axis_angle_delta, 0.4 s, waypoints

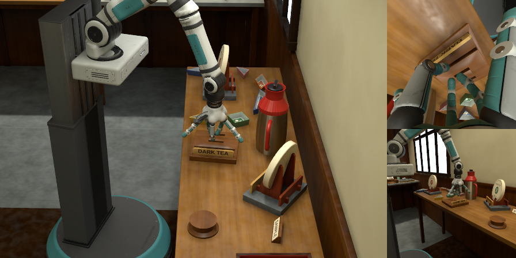R 526 -31 924, -2 9 -100, -14 99 9, 23, tips 0 -20 146, 113 -37 129, 11 16 146, -11 16 146, -113 -36 129. Base. Camera 1030 -1962 2203, -25 81 -53, 96 29 0

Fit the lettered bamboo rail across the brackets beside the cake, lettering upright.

position: 0.7 -2.6 -1.3; rotation: 0.99 0.11 0.10 4.5; gripper: 2.5; thumb: 0.0 0.0 0.0; index: 0.0 0.0 0.0; middle: 0.1 0.0 0.0; ring: 0.0 0.0 0.0; little: 0.0 -0.1 0.0
base: 0.0 0.0 0.0
